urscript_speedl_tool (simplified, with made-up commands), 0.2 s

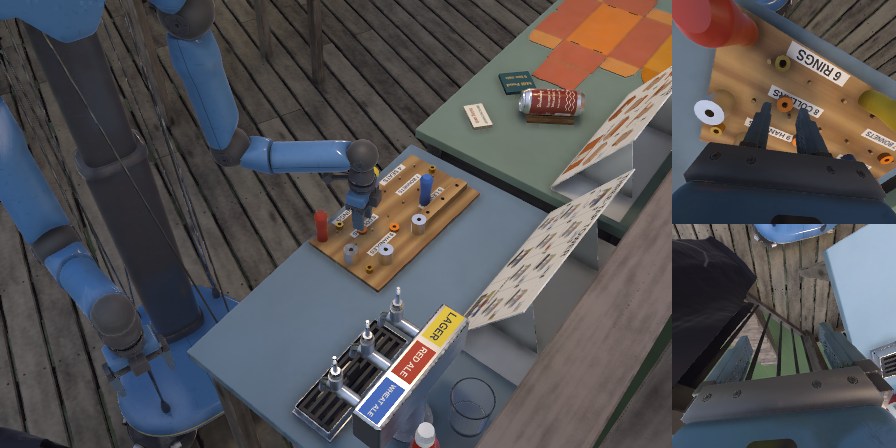R -425 1191 637, 0 100 0, 84 0 54, 94. L 23 1280 1117, 0 100 0, 45 0 90, 36. Base. Camera 1341, -3 76 65, 100 4 0

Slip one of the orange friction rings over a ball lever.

right: speedl(in_tool([0.000, 0.000, 0.000, 0.00, 0.00, 0.00]), a=5)
right: rq_move(0)
left: speedl(in_tool([0.001, 0.007, 0.122, 0.00, 0.00, 0.00]), a=5)
left: rq_move(157)
set_base([0.000, 0.000, 0.00])
